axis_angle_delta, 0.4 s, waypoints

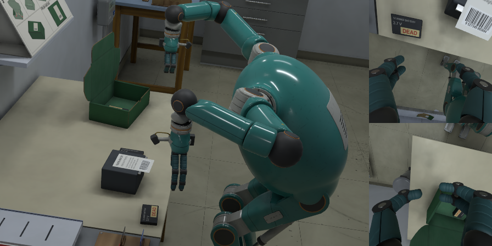R 473 -198 137, 2 0 -100, -37 93 0, 30, tips 0 -24 130, 12 23 131, -12 23 131. L 263 471 104, 0 -1 -100, 34 -94 1, 104, tips 0 61 145, 12 -60 147, -12 -60 146. Base. Camera 16 1782 972, 16 -87 -46, -97 -23 11

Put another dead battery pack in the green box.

right position: 0.0 0.0 0.0; gripper: 3.0; thumb: 0.0 0.0 0.0; index: 0.0 0.0 0.0; middle: 0.0 0.0 0.1
left position: 4.4 9.0 -6.5; rotation: 0.04 0.01 -1.00 6.8; gripper: 10.4; thumb: 0.0 -0.1 0.0; index: 0.0 0.0 0.0; middle: 0.0 0.0 0.0
